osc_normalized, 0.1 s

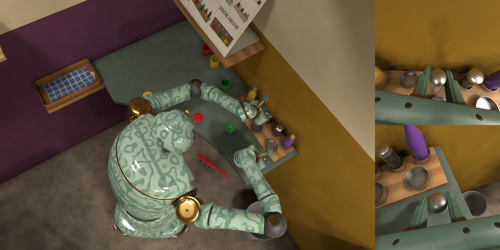R 559 -174 60, 67 -6 -74, -9 -100 0, 33. L 688 2 97, 76 -7 -65, -10 -99 -1, 27. Base. Camera -15 -384 1451, 22 34 -91, 88 -47 3

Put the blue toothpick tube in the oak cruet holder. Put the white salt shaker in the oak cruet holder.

[0.000, 0.000, 0.000, 0.000, 0.000, 0.000, 0.58, 0.022, -0.027, -0.002, 0.000, -0.004, -0.005, 1.00, 0.000, 0.000, 0.000]
